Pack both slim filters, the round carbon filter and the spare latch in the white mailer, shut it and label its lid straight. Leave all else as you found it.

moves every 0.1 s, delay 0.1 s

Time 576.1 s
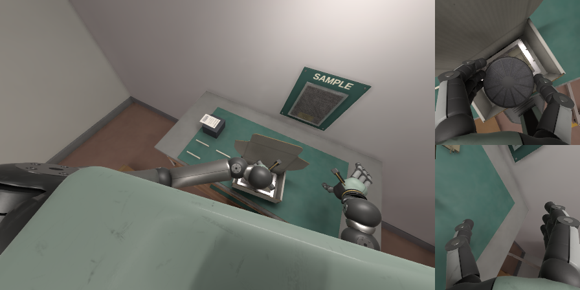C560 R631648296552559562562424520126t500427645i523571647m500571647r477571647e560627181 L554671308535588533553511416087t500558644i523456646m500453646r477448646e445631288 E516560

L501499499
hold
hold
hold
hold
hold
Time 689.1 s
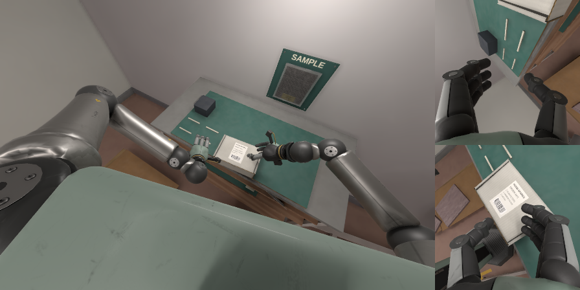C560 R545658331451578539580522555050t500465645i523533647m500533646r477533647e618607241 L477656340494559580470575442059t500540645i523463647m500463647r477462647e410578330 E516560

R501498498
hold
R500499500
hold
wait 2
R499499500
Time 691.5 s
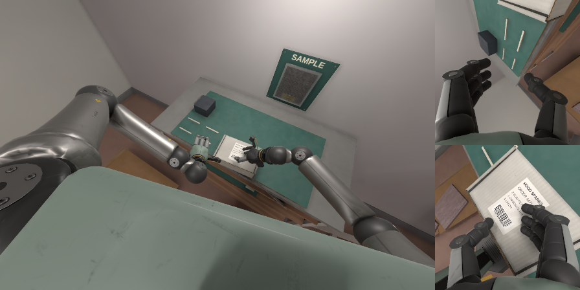C560 R532677337451578539580522555050t500465645i523533647m500533646r477531646e606617246 L477656340494559580470575442059t500540645i523463647m500463647r477462647e410578330 E516560

R506503510r500504502e500496510
R507502513r500508502
R509501515r500511503
R509501513r500514503
R509501511r500516503
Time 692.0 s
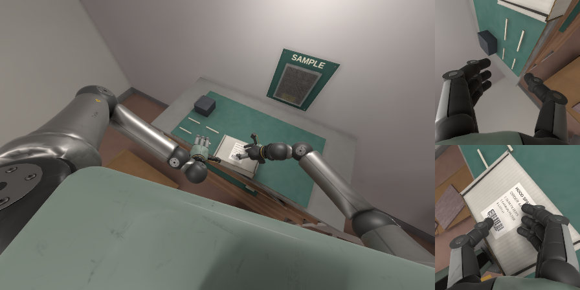C560 R535678342451578539580523555050t500465645i523533647m500533646r477524644e606616250 L477656341494559580470575442059t500540645i523463647m500463647r477462647e411578330 E516560

R506497507r500517503
R504489503r500519503
R502486501r500516502
Rr500502500
Rr500493499
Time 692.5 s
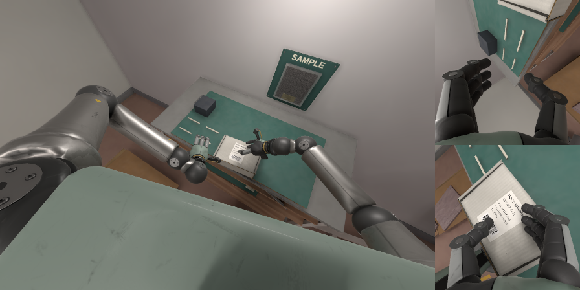C560 R537675346451578539580523555050t500465645i523533647m500533646r477540648e607614252 L477656340494559580470575442059t500540645i523463647m500463647r477462647e410578329 E516560

Rr500491499
hold
R498498497500501500500t500503500i500496500m500497500r500499500
R493496493500503500500t500507500i500493500m500493500r500497500
R487496487500504500500t500510500i500490500m500490500r500494500
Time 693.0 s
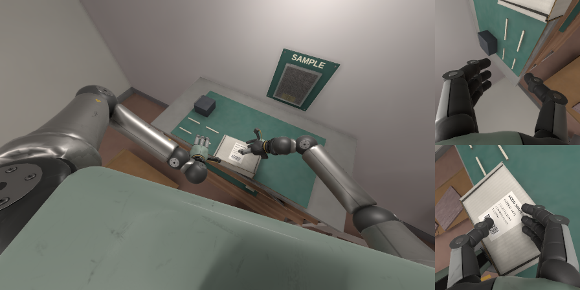C560 R537673345451578539581523554049t500465645i523532647m500533646r477534647e607614252 L477656340494559580470575442059t500540645i523463647m500463647r477462647e410578329 E516560

R483498483t500512500i500489500m500489500r500491500
R481501482t500512500i500488500m500488500r500489500
R482504484t500511500i500495500m500490500r500488500
R486506487t500505500i500495500m500495500r500488500
R491508491t500505500i500496500m500496500r500494500
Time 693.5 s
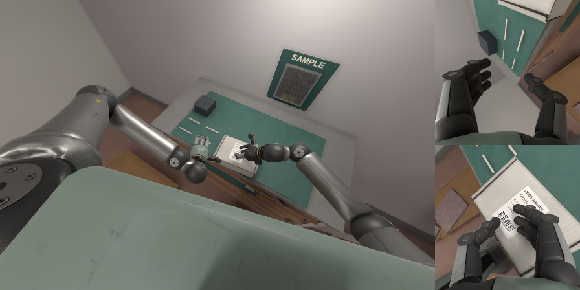C560 R529673339453578541583523551023t500478645i523519647m500519647r477525647e605618247 L477656340494559580470575442059t500540645i523463647m500463647r477462647e410578330 E516560

R495508495m500498500r500494500
R498507497t500504499i500498499r500499499
R500507499t500501500i500499500r500498500
R500508499
R500507498
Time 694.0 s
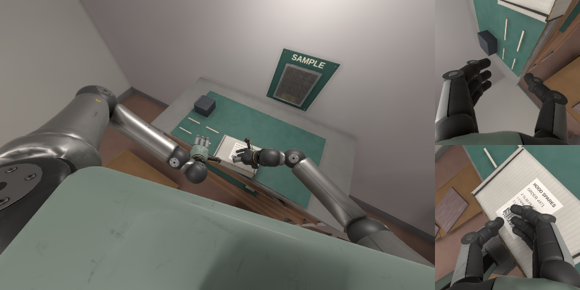C560 R526678336453578541583523551011t500485645i523514646m500514647r477515646e603620245 L477656340494559580470575442059t500540645i523463647m500463647r477462647e410578329 E516560

Rr500501501
R498500497e502498503
R498492497r500502502
R495488501r500502502
R487490506
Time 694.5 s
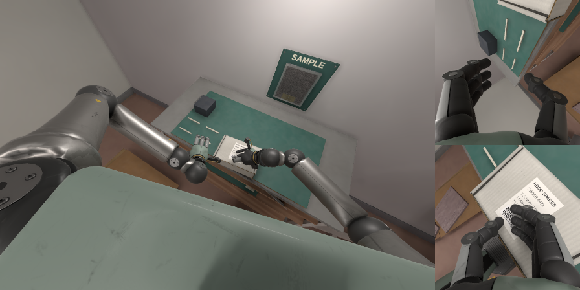C560 R525677336453578541583523552012t500484645i523514647m500514646r477514646e604619246 L477656340494559580470575442059t500540645i523463647m500463647r477462647e410578329 E516560

R484498506r500500499
R489506503r500499499
R494510501
R499510500
R500507499
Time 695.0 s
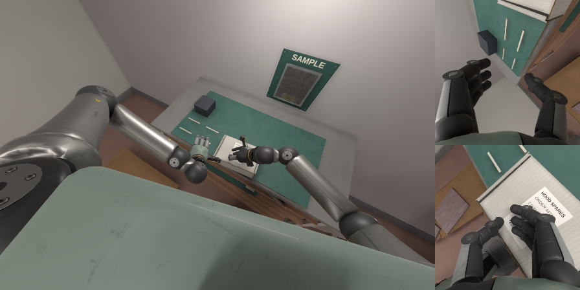C560 R520678338453578541583523551012t500484645i523514647m500514646r477514646e600620249 L477656340494559580470575442059t500540645i523463647m500463647r477462647e411578329 E516560

Rr500502501
R499499497r500504502
R499491497
R495487500r500505502
R487491505r500501501
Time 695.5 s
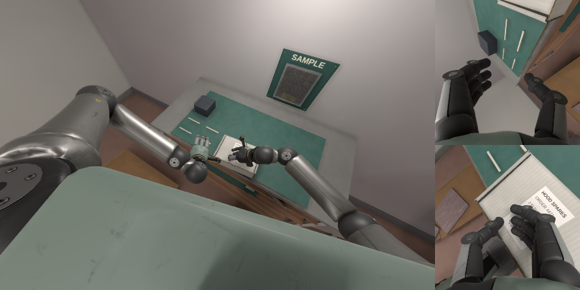C560 R520678338453578541583523551012t500484645i523514647m500514646r477513646e600621249 L477656340494559580470575442059t500540645i523463647m500463647r477462647e410578329 E516560

R484498506
R489505504r500499500
R495509502
R499511500
R500507499
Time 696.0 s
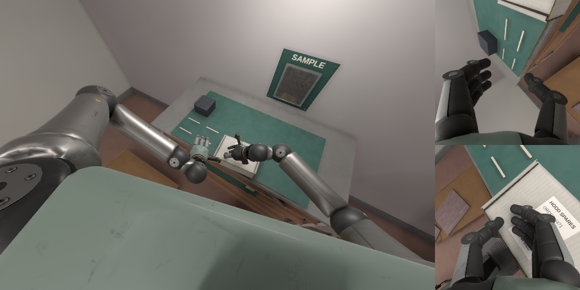C560 R514678341453578541583523551012t500484645i523514647m500514646r477515647e595622252 L477656340494559580470575442059t500540645i523463647m500463647r477462647e411578329 E516560

R500505497
R499505496
Rr500503502
Rr500504502
R499498496e503498503
R499487496r500505502
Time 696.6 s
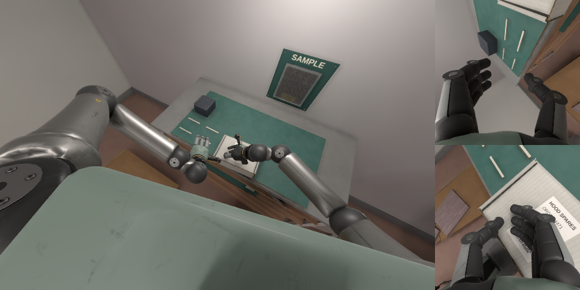C560 R514678342453578541583523551012t500484645i523514647m500514646r477512645e595622252 L477656340494559580470575442059t500540645i523463647m500463647r477462647e410578330 E516560

R500480493r500504502
R500482486r500501500
R498489473r500499499
R497495459r500498499
R497502451
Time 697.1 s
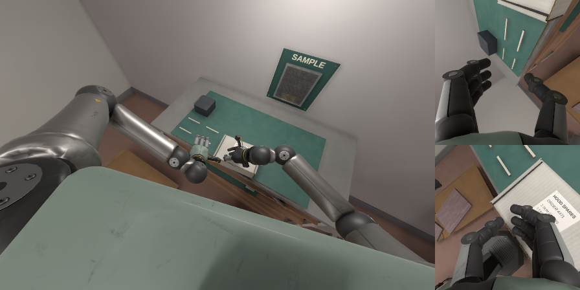C560 R513671332453578541583523551012t500484645i523514647m500514646r477515647e598621249 L477656340494559580470575442059t500540645i523463647m500463647r477462647e410578329 E516560

R498511452e513502464
R499521462
R501530476
R502531489
R503527497
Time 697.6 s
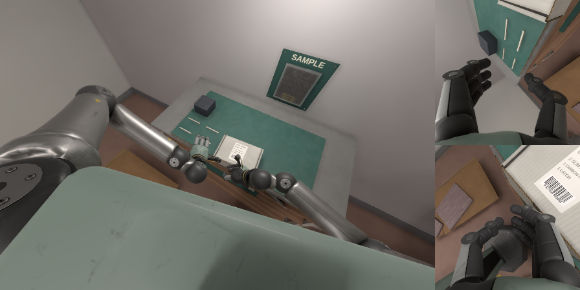C560 R513682314453578541583523551012t500484645i523514647m500514646r477514646e603623232 L477656341494559580470575442059t500540645i523463647m500463647r477462647e410578330 E516560

R504518503
R504509507
R505502510
R506500511
R508499513
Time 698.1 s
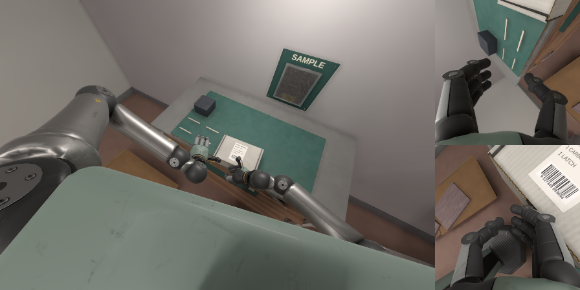C560 R516688317453578541583523551012t500484645i523514647m500514646r477514646e602624231 L477656340494559580470575442059t500540645i523463647m500463647r477462647e410578329 E516560

R509500513
R508500513e502497512
R507499512i500502500
R506499509
hold
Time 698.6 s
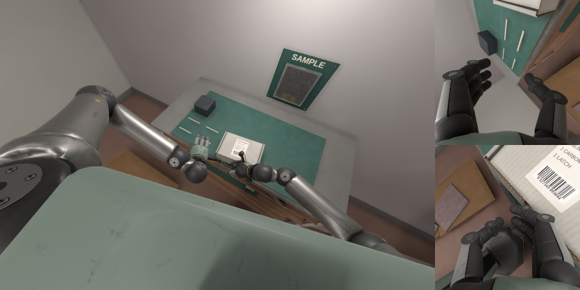C560 R520688324453578541583523551012t500484645i523513646m500514646r477514646e602623236 L477656340494559580470575442059t500540645i523463647m500463647r477462647e410578329 E516560

hold
Ri500502500
Ri500501500
hold
R500500498t500498500i500502500m500502500r500502500
R498498492t500494500i500505500m500506500r500505500
R498495485t500491500i500509500m500509500r500509500
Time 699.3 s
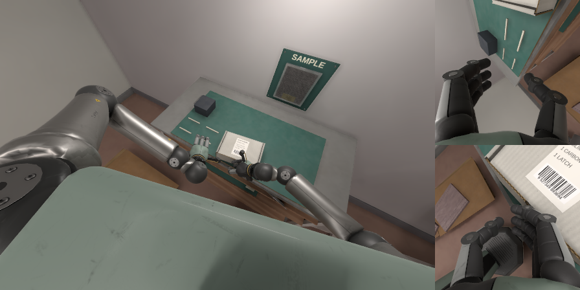C560 R520688325453578541583523551012t500484645i523515646m500514647r477514647e602623237 L477656340494559580470575442059t500540645i523463647m500463647r477462647e410578329 E516560

R502483476t500489500i500510500m500511500r500511500
R509470470t500488500i500511500m500512500r500512500
R520464470t500488500i500511500m500511500r500511500
R529463473m500508500e534473483
R534463479500500501500
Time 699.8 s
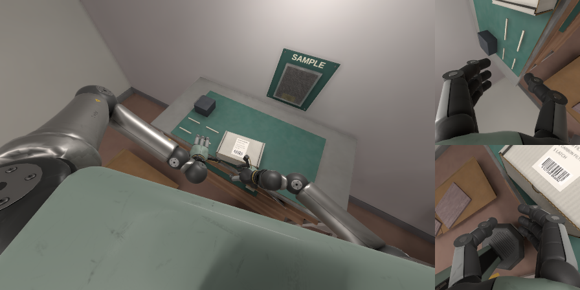C560 R524677312453578541583522551040t500471645i523528646m500529647r477529647e611618227 L477656340494559580470575442059t500540645i523463647m500463647r477462647e410578330 E516560

R535464483
R533467485
R529471488
R521479492
R513486495
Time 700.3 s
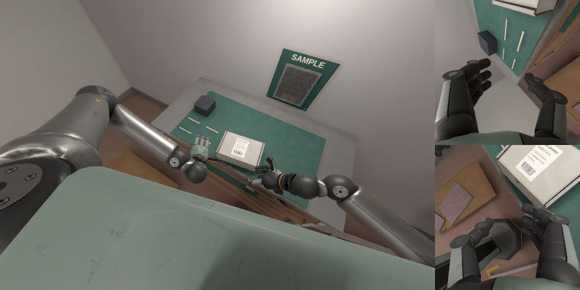C560 R541659303453578541582523552050t500466645i523533646m500533647r477533647e627600219 L477656341494559580470575442059t500540645i523463647m500463647r477462647e410578330 E516560

R505492497
R501498499
hold
hold
hold
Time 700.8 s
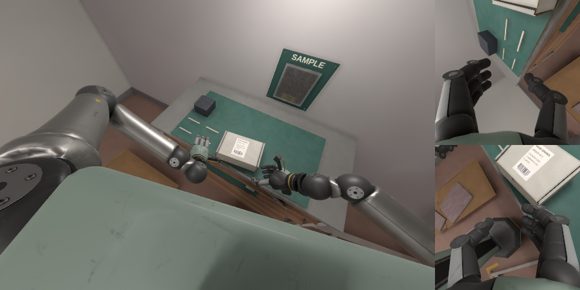C560 R545655302452578541582523552050t500465645i523533646m500533647r477533647e630596218 L477656341494559580470575442059t500540645i523463647m500463647r477462647e410578330 E516560

hold
hold
R499500499
hold
hold
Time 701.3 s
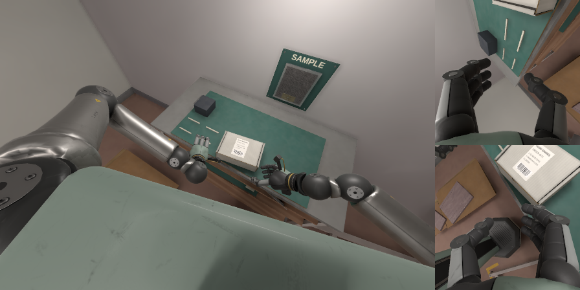C560 R545655302452578541582523552050t500465645i523533646m500533647r477533647e630596218 L477656340494559580470575442059t500540645i523463647m500463647r477462647e410578330 E516560

R499499499
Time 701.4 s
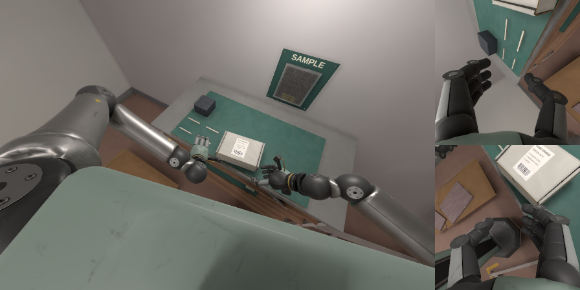C560 R545655302452578541582523552050t500465645i523533646m500533647r477533647e630596218 L477656340494559580470575442059t500540645i523463647m500463647r477462647e410578330 E516560

hold
hold
hold
hold
hold
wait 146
done
